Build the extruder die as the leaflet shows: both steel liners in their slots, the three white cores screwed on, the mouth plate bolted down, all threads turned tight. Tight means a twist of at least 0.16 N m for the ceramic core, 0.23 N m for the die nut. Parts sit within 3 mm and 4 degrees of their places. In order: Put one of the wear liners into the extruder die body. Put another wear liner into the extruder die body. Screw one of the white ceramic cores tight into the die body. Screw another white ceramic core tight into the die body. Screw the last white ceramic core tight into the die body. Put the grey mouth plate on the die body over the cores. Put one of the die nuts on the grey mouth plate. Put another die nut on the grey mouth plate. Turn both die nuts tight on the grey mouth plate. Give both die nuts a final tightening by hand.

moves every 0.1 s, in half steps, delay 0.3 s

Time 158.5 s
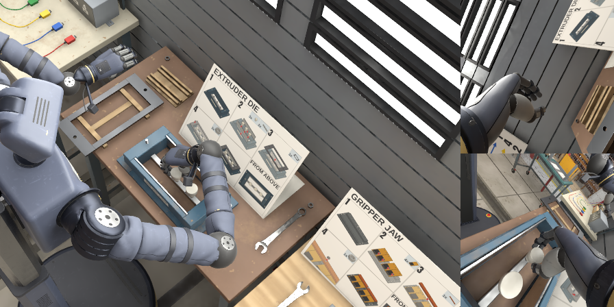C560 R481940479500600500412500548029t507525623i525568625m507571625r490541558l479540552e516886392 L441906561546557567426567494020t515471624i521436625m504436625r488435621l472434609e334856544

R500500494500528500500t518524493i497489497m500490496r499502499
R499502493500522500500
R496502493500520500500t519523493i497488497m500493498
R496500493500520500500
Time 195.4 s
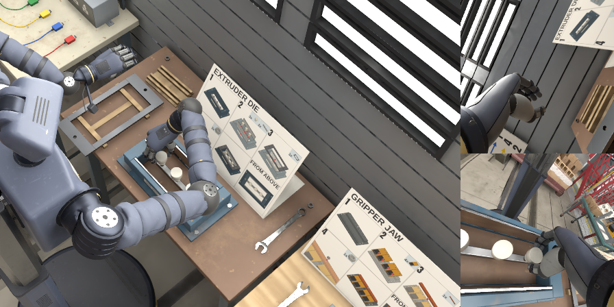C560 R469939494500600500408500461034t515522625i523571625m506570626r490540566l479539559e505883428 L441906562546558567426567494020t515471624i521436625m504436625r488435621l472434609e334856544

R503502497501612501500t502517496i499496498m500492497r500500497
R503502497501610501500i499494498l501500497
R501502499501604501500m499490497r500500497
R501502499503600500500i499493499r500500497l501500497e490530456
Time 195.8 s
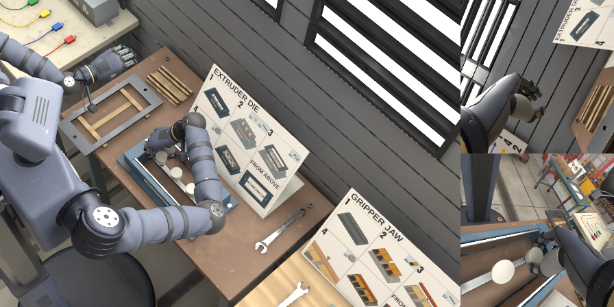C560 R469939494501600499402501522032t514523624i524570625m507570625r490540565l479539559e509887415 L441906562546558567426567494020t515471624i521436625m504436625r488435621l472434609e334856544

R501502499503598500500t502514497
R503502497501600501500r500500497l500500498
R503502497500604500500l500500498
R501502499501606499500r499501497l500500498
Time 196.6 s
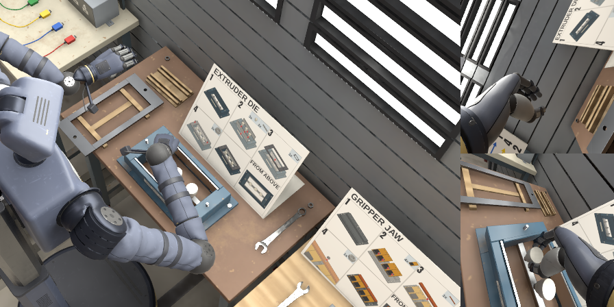C560 R469939493500600500520500598031t515524624i523570625m506569625r490541558l479539553e502903394 L441906562546558567426567494020t515471624i521436625m504436625r488435621l472434609e334856544

R503502497499564499500t500503500i500499500m500498500l501500500
R501502496499514499500t500499500i500501500m500501500r500499500l500499501
R503502497499454499500t500498500i500503500m500503500e533484499
R503502497499408499500t500497500i500504500m500504500
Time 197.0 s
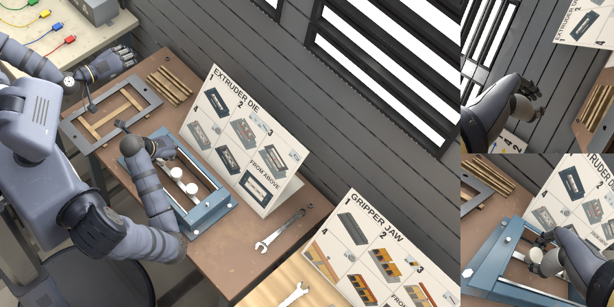C560 R469939494499600501583500556031t516523624i523570625m506569625r490541557l479540552e483916404 L441906562546558567426567493020t515471624i521436625m504436625r488435621l472434609e334856544

R503502497500390500500t500496500i500505500m500504500
R500504497500386503500i500503500m500503500e582442475
R500504497500384503500t500498500m500502500r500500503l501500502
R503502497500386503500t499500500r500499504l501499503
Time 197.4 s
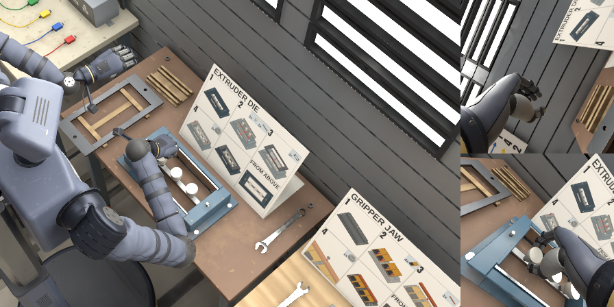C560 R469939493501600500553500585038t516520625i523573626m506573626r490540557l478539553e489913401 L441906561546558567426567494020t515471624i521436625m504436625r488435621l472434609e334857544

R501500499500394503500r500500507l501500505
R503500500503402503500
R503500500503404503500l500500503
R501500499500402503500r500500502
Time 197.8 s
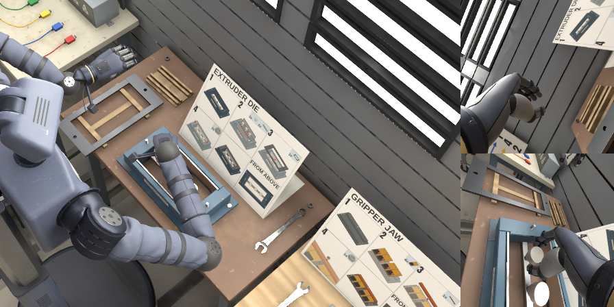C560 R469939493501600499472501596042t516518625i523575626m506575626r490540560l479539555e507899394 L441906562546558567426567494020t515471624i521436625m504436625r488435621l472434609e334857544

R500502500499398501500l500500501
R500502500500392503500
R499500499500386503500
R499500499499386501500
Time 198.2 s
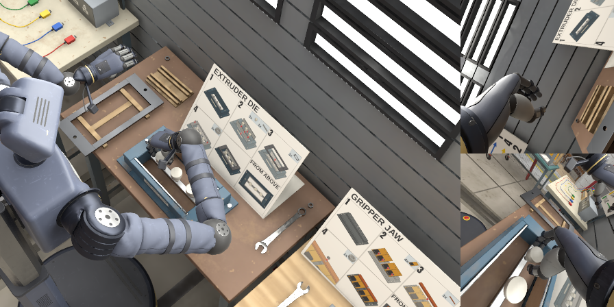C560 R469939493501600500415501553042t515518625i523575626m506575626r490540565l479539559e513889402 L441906561546558567426567494020t515471624i521436625m504436625r488435621l472434609e334857544

R499500499500406500500t500506500i500495500m500494500
R500500497500448500500
Rt500506500i500495500m500494500
Rt500500499i500495500m500495500
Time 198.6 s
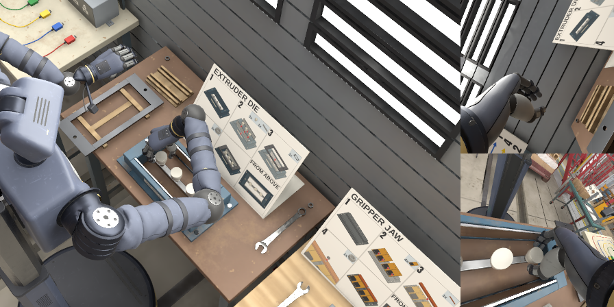C560 R469939494500600500403500474042t515518625i523575626m506575626r490540566l479539559e508885422 L441906562546558567426567494020t515471624i521436625m504436625r488435621l472434609e334857544

R501502496500524500500t500506499i500498500m500497499
R501502499500568500500t501512498i500496499m500495498r500501498l500501498
R501504499500602500500t502517496i499495498m500493497r500500497l501500497
R503502497500612500500i499494498l501500497e523520424
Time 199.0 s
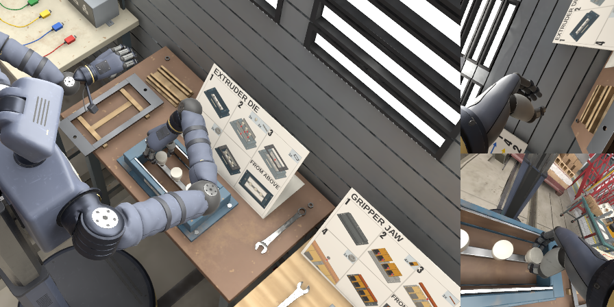C560 R469939493500600500406500467033t515521624i524570626m506569626r490540566l479539559e506884426 L441906562546558567426567494020t515471624i521436625m504436625r488435621l472434609e334857544

R503502497501610501500t502516496i499493498m500492497r500500497l501501498
R500502497501604501500m500491497r500500497l501500498e504524439
R500502497501600501500i499492499l500500498
R501502499501596501500t503515497r500500497l500500498
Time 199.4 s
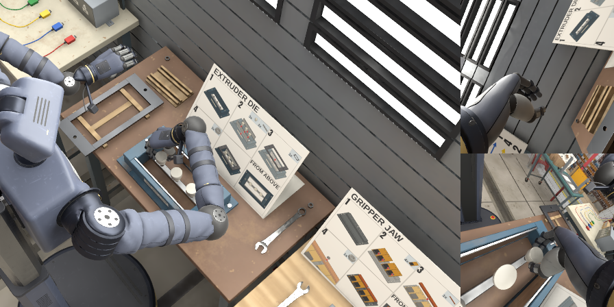C560 R469939494501600499406501535031t514524624i524570625m506570626r490540563l479539556e511887412 L441906561546558567426567494020t515471624i521436625m504436625r488435621l472434609e334856544

R501502496501594499500e472544483
R501502496501598499500r500501497l500501498
R501502499500604500500
R501502499500608500500 L503500497
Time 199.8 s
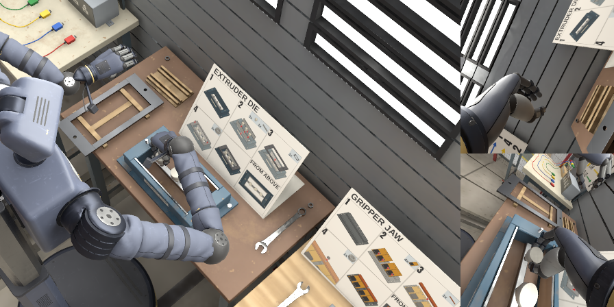C560 R469939493500600499454500589031t515524624i524570626m507570625r491540559l479540554e511892397 L441906562546558567426567494020t515471624i521436625m504436625r488435621l472434609e334856544

R501502499500612497500i499492498r499501499l500501499
R501502499500614497500
R501502499500614497500
R500502497499584499500r500501499l500501499
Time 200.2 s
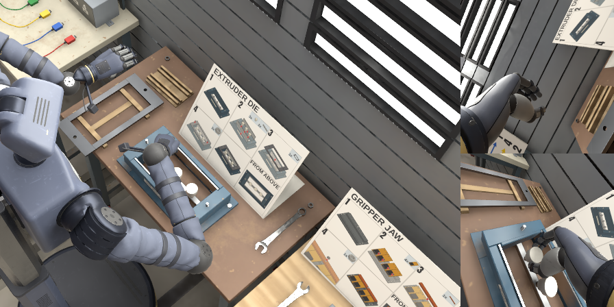C560 R469939493499600500530500595031t515524624i524570626m507570626r491541557l479540552e501905394 L441906562546558567426567494020t515471624i521436625m504436625r488435621l472434609e334857544

R501502496499540499500
hold
hold
Rr500501500
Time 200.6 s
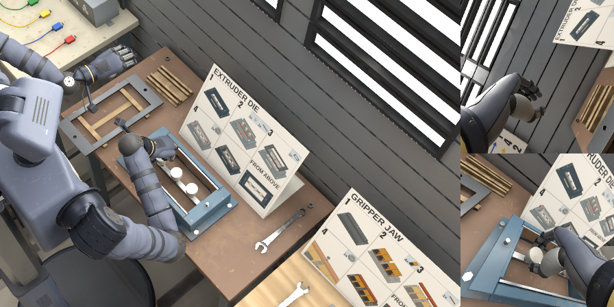C560 R469939493499600501584500554031t515524625i524569625m507569626r490542556l478542551e481916406 L441907562546558567426567493020t515471624i521436625m504436625r488435621l472434609e334857544

R501502499499502499500t501507499i499496499m500496499
R501502499499496499500t499500500i500501500m500501500r500499500e499492521
R503502497500456500500t500498500i500502500m500502500r500499500e534482494
R503502497500412500500t500497500i500503500m500503500
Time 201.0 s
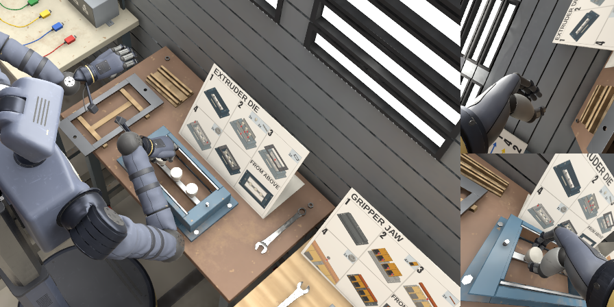C560 R469939493500600500585500553031t516524625i524570625m507569626r490543556l478542551e481916406 L441907562546558567426567494020t515471624i521436625m504436625r488435621l472434609e334857544

R503504497500390500500t500496500i500504500m500504500
R503502497500386503500t500496500i500504500m500504500r500499502l500499502e582442472
R501502499500386503500r500499503l500499503
R501502499500386503500t500499500r500499507l501498506
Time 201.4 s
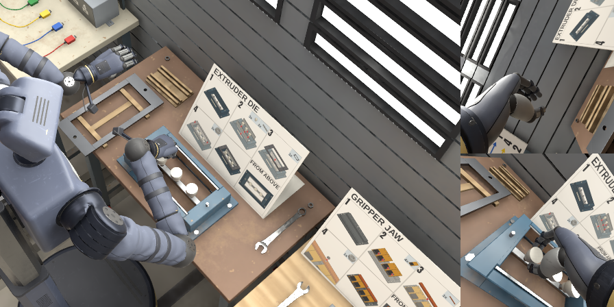C560 R469939493501600499555500584036t515521625i524572626m507572626r490542556l478542551e489913401 L441907562546558567426567494020t515471624i521436625m504436625r488435621l472434609e334857544

R501500499501394504500r500499506l500499504
R504500499501402504500
R504502499501404501500r500500502l500500502
R501500499501402501500r500500502
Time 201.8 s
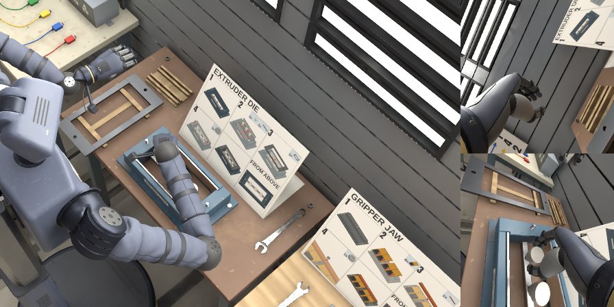C560 R469939493501600499474502596043t515518625i524576626m507575626r490541561l478540555e507899394 L441906562546558567426567494020t515471624i521436625m504436625r488435621l472434609e334856544

R500500500500398503500
R500500500500392503500r500500502l500500501
R500500500500388503500
R499502499499386501500
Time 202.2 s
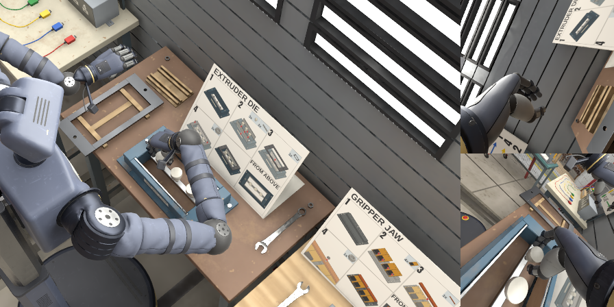C560 R469939493501600500411501546043t515518625i524576626m507575626r490540565l478540558e512888406 L441906562546558567426567494020t515471624i521436625m504436625r488435621l472434609e334856544

R499502499499402501500t500506500i500494500m500494500l501499501
R499500499500444500500
R500500497499480499500t500506500i500494500m500494500
R501502496499498499500t500502499i499499499m500499499
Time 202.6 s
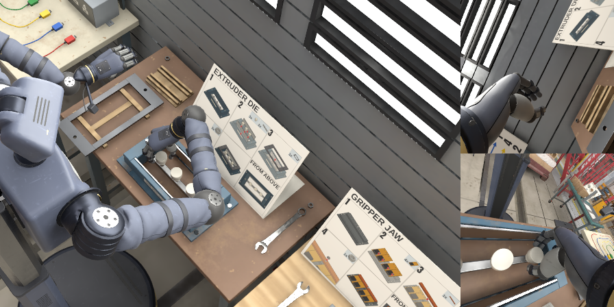C560 R469939494500600500403500476043t515518625i524576626m507575626r490540566l478540558e508884421 L441907562546558567426567494020t515471624i521436625m504436625r488435621l472434609e334856544

R501502496500520500500t500507498i499497499m500497498r500500499
R503502497500564500500t501512497i499495499m500495498r500500497l500500498
R503502497500598500500t502516497i499493499m499493498e526522435
R501502496500612500500t502514497r500500497l501500497
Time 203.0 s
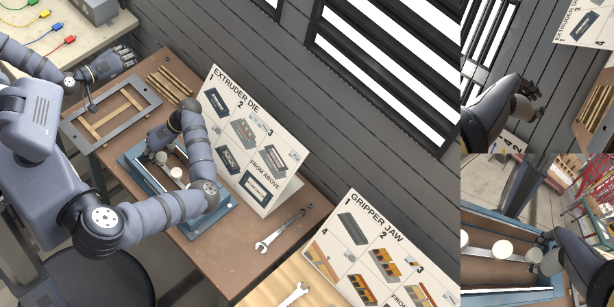C560 R469939494500600500407500463034t515521625i524570625m507570625r490540566l479539559e505883428 L441906562546558567426567494020t515471624i521436625m504436625r488435621l472434609e334856544

R501502496501612501500t502514497r500500497
R501502496501604501500m500493498l501501498
R501502499501600501500i499493498r500500497l500500498e494526452
R501502499501598499500
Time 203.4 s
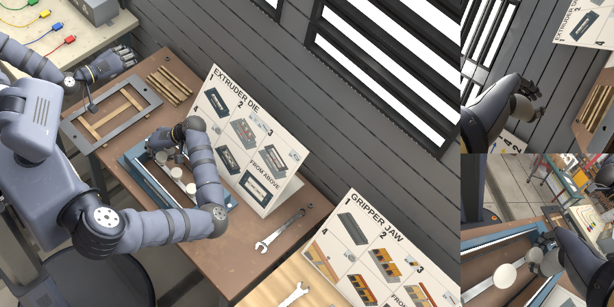C560 R469939494501600499406501533031t514524624i523570625m506570625r491540563l479539557e511887413 L441906562546558567426567494020t515471624i521436625m504436625r488435621l472434609e334857544

R501502496501596499500r500500497l500500498
R501502496501598499500e456556496
R501502499501602499500
R501502499501608499500r499501498l500501498
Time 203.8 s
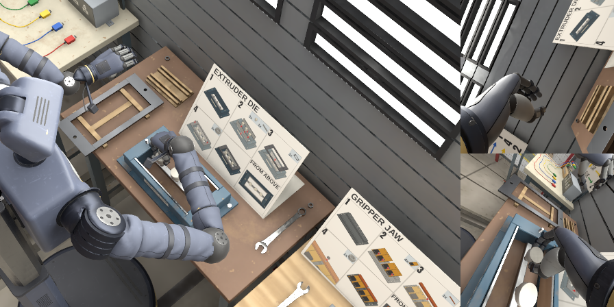C560 R469939493500600499453501588031t514524624i523570625m506570625r491540560l479539554e512892397 L441906562546558567426567494020t515471624i521436625m504436625r488435621l472434609e334856544

R501502499501612499500
R501502499500614500500
R503502497499614499500e400550589
R503500497500590497500t501507499i500496500m500496499
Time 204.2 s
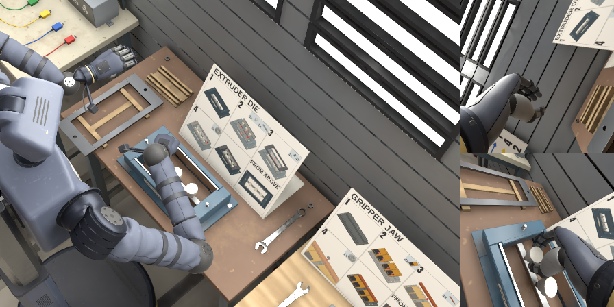C560 R469939493500600500528500596031t515524624i523570625m506570625r490540558l479540552e501904394 L441906562546558567426567494020t515471624i521436625m504436625r488435621l472434609e334856544

R501500499500548497500t499500500i500501500m500501500
R503502497499492499500t500499500i500502500m500502500
R503502497499432499500t501498500i500503500m500503500e547476484
R503502497500398500500t500497500i500504500m500504500
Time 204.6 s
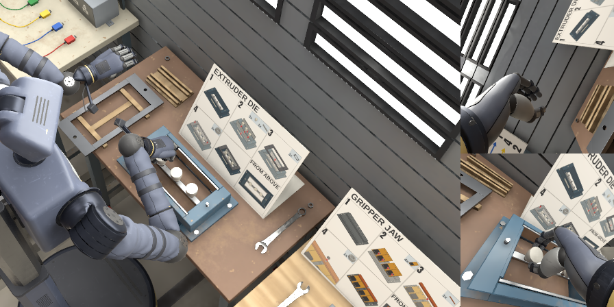C560 R469939493500600501584500554032t515523624i524570625m506570625r490541557l479541552e484915405 L441907562546558567426567493020t515471624i521436625m504436625r488435621l472434609e334857544

R503504497499388501500i500502500
R503504497499384501500t500498500r500500501l500500501e581436482
R501502499501384501500r500500502l501498502
R501500499501390501500t500499500i500501500r500499506l500499505
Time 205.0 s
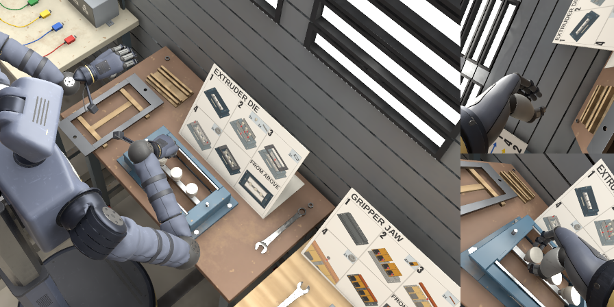C560 R469939493500600499536501593039t515520624i524574625m506574625r490541557l479541552e497908397 L441906561546558567426567494020t515471624i521436625m504436625r488435621l472434609e334856544

R501500499500398503500r500500504l500499504
R504502499500404503500r500500503
R503502500501404504500r500500502l500500502
R500502500500404503500r500500502
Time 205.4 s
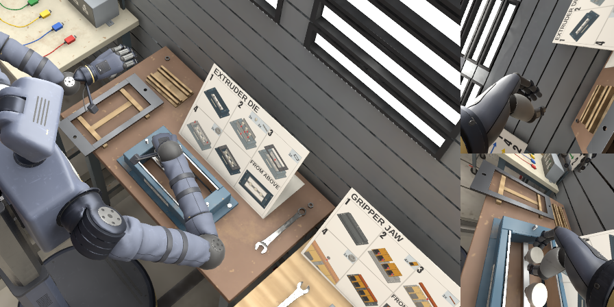C560 R469939493502600499465501594041t515519624i524575625m506575625r490540561l479539555e509896394 L441906562546558567426567494020t515471624i521436625m504436625r488435621l472434609e334856544

R501500499500400503500r500500502l501500502
R501500499499392501500r500500502
R499502499500386500500r500500502l501500502
R499502499500386500500t500502500i500499500m500498500
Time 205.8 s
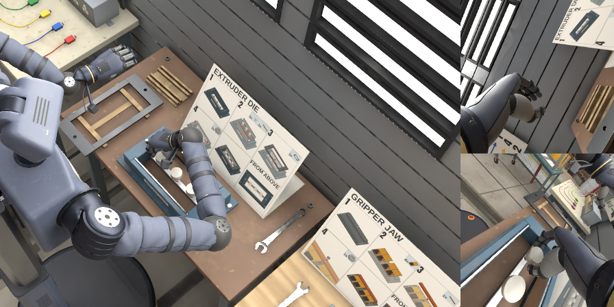C560 R469940493501600500412501548041t515519624i524575625m506575625r490540564l478539558e513888404 L441906562546558567426567494020t515471624i521436625m504436625r488435621l472434609e334856544

R499500499499418501500t500505500i500496500m500495500l500500501
R500500497499462501500t500505500
Rt500505500i500496500m500495500
R501502496499504499500t500499500i500496500m500496500
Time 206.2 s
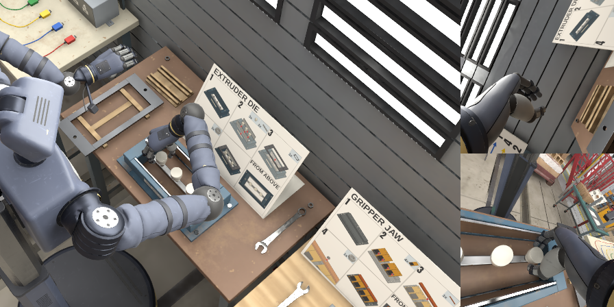C560 R469939494500600501405500469040t515519624i524575625m506574625r490540566l479539560e507883424 L441907562546558567426567493020t515471624i521436625m504436625r488435621l472434609e334856544

R501502496499538499500t500499500i500496500m501500500
R501502499500580500500t501503499i500501500m500499499
R503502497500606500500t501510499i500498500m500497499r500500499l500500499e527522428
R504502496500614500500t501515497i499496499m499494498r500500497l500500497
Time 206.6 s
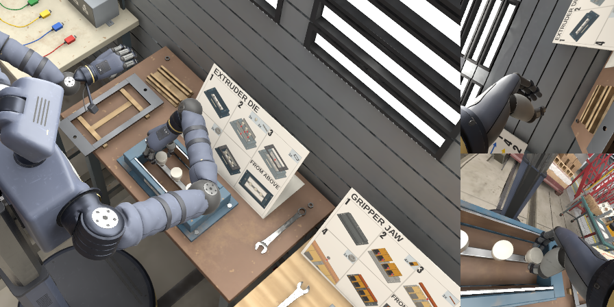C560 R469939494500600500406500465034t514521625i524570625m506569626r490540566l479539560e505882428 L441906562546558567426567494020t515471624i521436625m504436625r488435621l472434609e334856544

R503502497503610500500t502516497i499492498m500492498l501500497
R500504497503602500500t503513497r500500497e501526442
R501502499501598501500t503514497i499492498m500490497r500500497l501501497
R503502497501596501500
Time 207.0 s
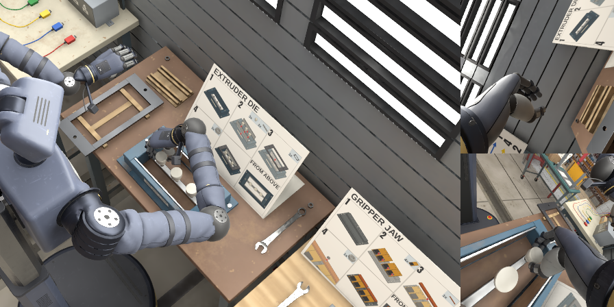C560 R469939493501600499413501549031t514524624i524570625m506570625r490540563l479539557e512888406 L441906561546558567426567494020t515471624i521436625m504436625r488435621l472434609e334856544

R501504496503596500500r500500497e467548484
R501504496501602499500r500501497l500500498
R501502496500606500500
R501502499500610500500r500501498l500500498
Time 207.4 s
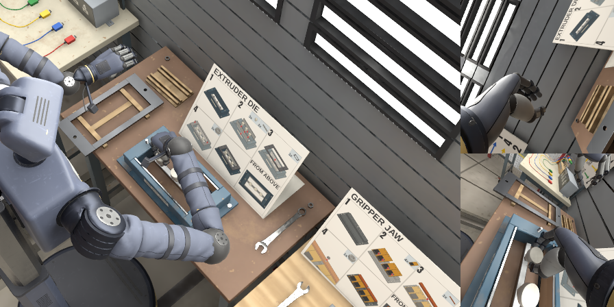C560 R469939494500600499458501591031t514524624i524570625m506569625r490540561l479540555e512892396 L441907562546558567426567494020t515471624i521436625m504436625r488435621l472434609e334856544

R501502499501614499500
R503502497501614499500r500501498l500501498
R503502497500610497500e401544588
R501502496499572499500
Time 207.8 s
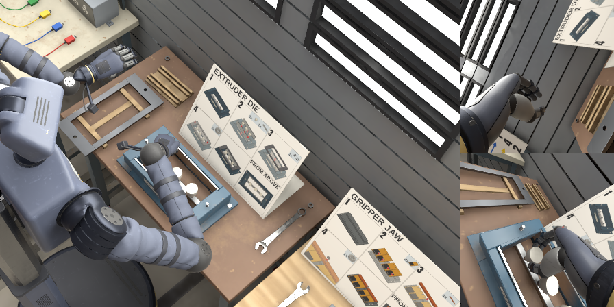C560 R469939494499600499536501593031t515524624i524569625m506569625r490541558l479540553e500905395 L441906562546558567426567494020t515471624i521436625m504436625r488435621l472434609e334856544

R500502497499528499500m500492498r499501499l500501500
Rt501512497i499494499m500493498l500501500
Rt501510498i499495499m500494498r499501499
Rt501508498i499496499m500495498r500501500
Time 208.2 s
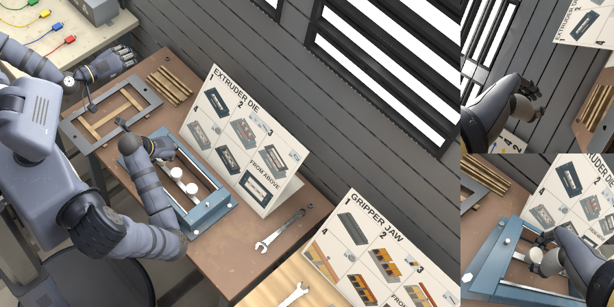C560 R469939493499600500584500554031t515524624i524569625m506569625r490542556l478541551e484915406 L441907562546558567426567493020t515471624i521436625m504436625r488435621l472434609e334856544

R503502497500502500500t500503500i500498500m500498500r501500500
R503502497500500500500t500499500i500501500m500501500
R503502497500462500500t500498500i500502500m500502500r500499500
R503504497500414500500t500497500i500503500m500503500e561470470
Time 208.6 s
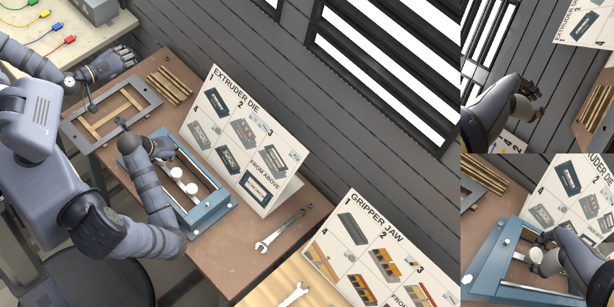C560 R469939493500600500584500554032t515523624i524570625m507570625r490543556l478542551e483915407 L441907562546558567426567494020t515471624i521436625m504436625r488435621l472434609e334856544

R503504497501392501500t500496500i500504500m500504500
R503502497501386501500i500503500m500504500r500499502l500498503
R501502499501388501500t500498500r500499506l500499503e576434489
R501500499500390503500r500499505l500499504
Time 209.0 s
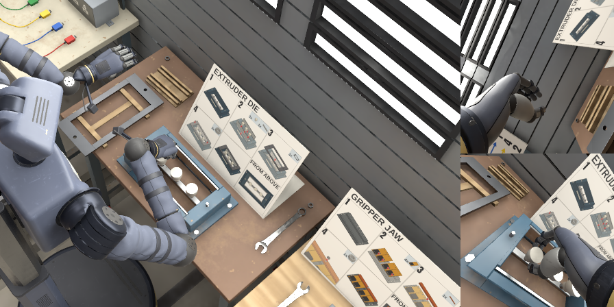C560 R469940493501600499556500583037t515520625i524572625m507572626r490542556l478542551e490912401 L441906562546558567426567494020t515471624i521436625m504436625r488435621l472434609e334856544

R501500499500396503500l501498504
R503500500501402504500r500500502
R504500499501404504500r500500502l501499504
R501500499501404501500r500500502l500500502
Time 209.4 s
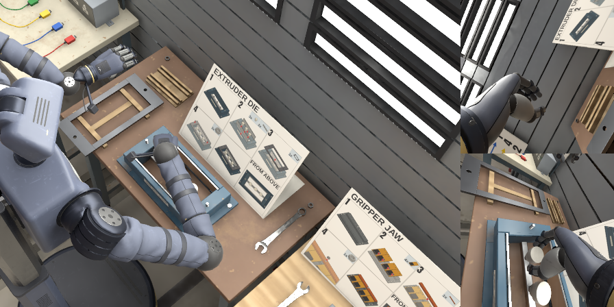C560 R469940493501600499477501597042t515518625i524575625m507576626r490541561l478540555e508898394 L441907562546558567426567494020t515471624i521436625m504436625r488435621l472434609e334857544

R500502500501404501500r500500502l500500502
R500502500500398503500r500500502l500500501
R500500500499390501500r500500502
R500500500499386501500
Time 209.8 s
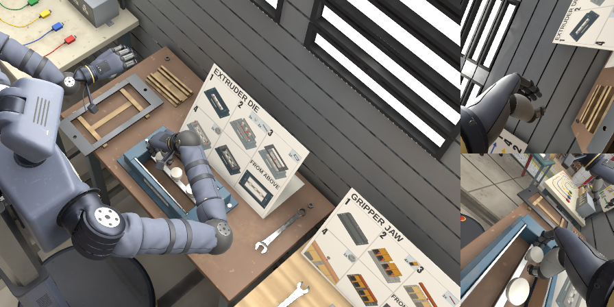C560 R469940493501600500419501558043t515518625i524575625m507576626r490540563l479539559e514887402 L441906562546558567426567494020t515471624i521436625m504436625r488435621l472434609e334857544

R499500499499394501500t500505500i500496500m500495500r500500501
R500500497500432500500t500506500i500495500m500494500
R501500496499472499500i500495500m500494500
R501502496499494499500t500500499i500495500m500494500
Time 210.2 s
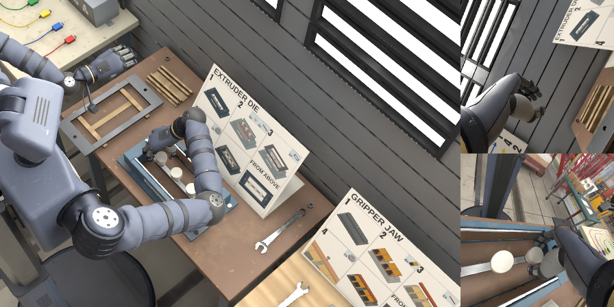C560 R469940494500600500402500481042t515518625i524575625m507576626r490540565l478539559e509884420 L441907562546558567426567494020t515471624i521436625m504436625r488435621l472434609e334857544

R501502496500510500500t500504499i500499500m500498499
R503502497500552500500t501510498i499497499m499496498r500500498l500501498
R503504497500592500500t502516497i499496499m499495498r500500497l501500497
R503502497500610500500t503516497i499494499m499494498l501501497e527520425
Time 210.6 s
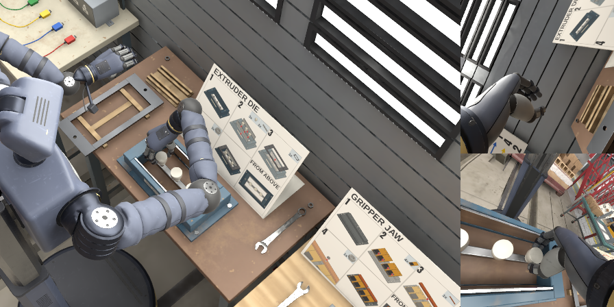C560 R469939494500600500408500461034t515521624i524569626m507569626r490540566l478539559e505882428 L441906562546558567426567494020t515471624i521436625m504436625r488435621l472434609e334857544

R503502497500612500500i499493499m500493498r500500497l501501497
R501502496501604501500i499492498r500500497
R500502497501598501500t502513497m500492497l500500498e500524446
R500502497501596501500r500500497l500500498
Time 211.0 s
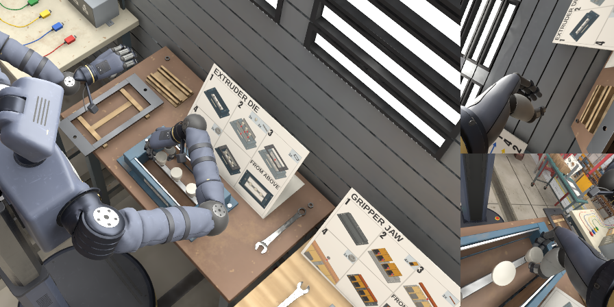C560 R469940494501600499404501527031t514524624i524570626m506570625r490540563l479539556e511886414 L441906562546558567426567494020t515471624i521436625m504436625r488435621l472434609e334857544

R501502496503594500500
R501502496501596499500t503514497r500501497l500501498e465552490
R501502499500602500500
R501502499500608500500
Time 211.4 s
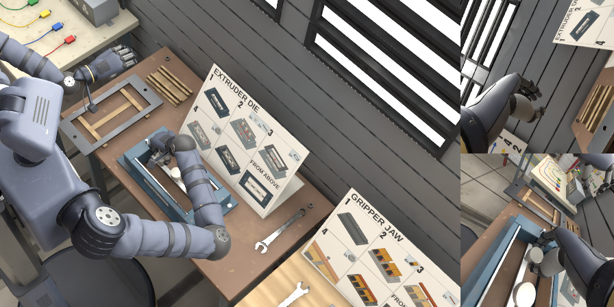C560 R469940493500600500454500589031t514524624i524570625m506570625r490540559l479540553e512892396 L441907562546558567426567494020t515471624i521436625m504436625r488435621l472434609e334856544

R501502499501610499500m500492498r499501498l500501499
R501502499501614499500
R503502497500614497500
R503502497500604497500t501510498i499495499m500495498e405540589
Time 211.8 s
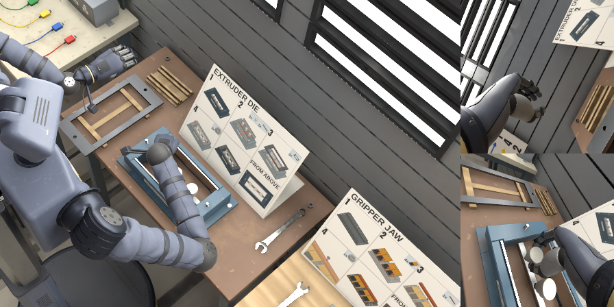C560 R469940493499600499520501598031t515524624i524570625m506570625r490541557l479541552e504902394 L441906562546558567426567494020t515471624i521436625m504436625r488435621l472434609e334856544

R501502499499566499500t500503500i500498500m500499500
R503502497499516499500t500499500i500501500m500501500r500500501
R503502497500456500500t500498500i500503500m500502500
R503502497500408500500t500497500i500504500m500504500e565464469
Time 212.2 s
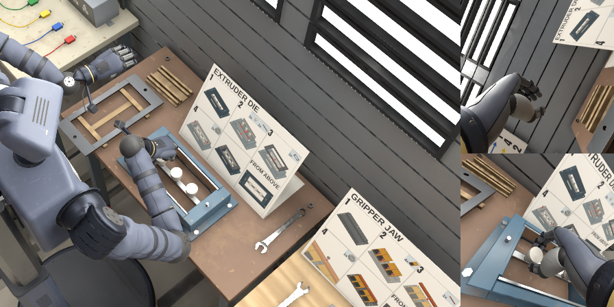C560 R469940494500600500584500554032t514523624i524570625m506570625r490542556l478542551e484915406 L441907562546558567426567493020t515471624i521436625m504436625r488435621l472434609e334857544

R503502497500390500500t500497500i500504500m500504500
R503502497500386500500
R501504499501388501500r500500502l500498503e572434493
R501502499500392503500r501497504l500499503
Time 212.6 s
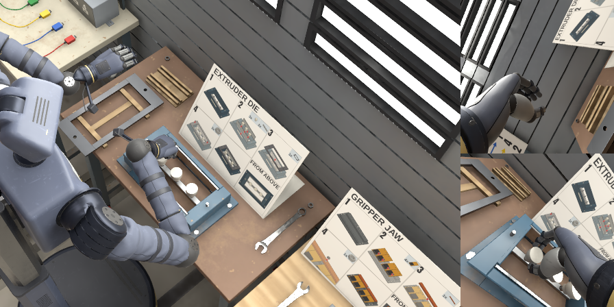C560 R469940493500600499544500590039t515520625i524574625m506574626r490542557l478542551e496908398 L441906561546557567426567494020t515471624i521436625m504436625r488435621l472434609e334856544

R503500497500396503500r500499506l501498505
R504500499501402504500l500500503
R503500500501406504500r500500502l500500503
R500500500501406501500r500500502l500500502
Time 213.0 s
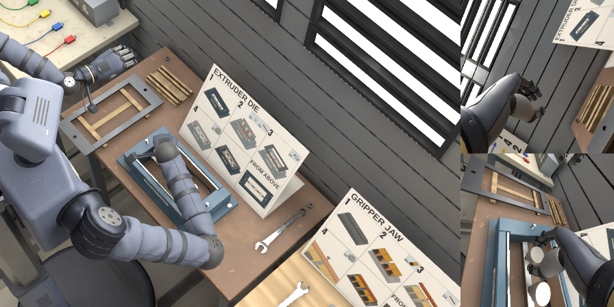C560 R469940493501600499474501597041t515519625i524575625m506575626r490540560l478540554e508897394 L441907562546558567426567494020t515471624i521436625m504436625r488435621l472434609e334857544

R500502500501402501500r500500502
R500502500499394501500r500500502
R500500500499388501500r500500502l500500501
R500500500499386501500
